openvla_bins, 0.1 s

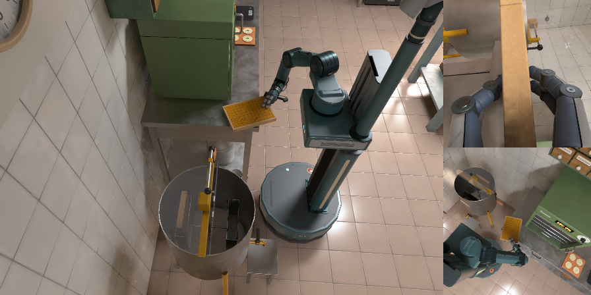R 232 -206 1683, -45 74 -51, -6 -59 -81, 20, tips 0 -17 122, 10 17 123, -10 18 124. Camera 2132, -1 -57 -82

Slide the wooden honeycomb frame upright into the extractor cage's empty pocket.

128 128 128 128 128 128 9 128 133 125 128 123 126 128 123 126
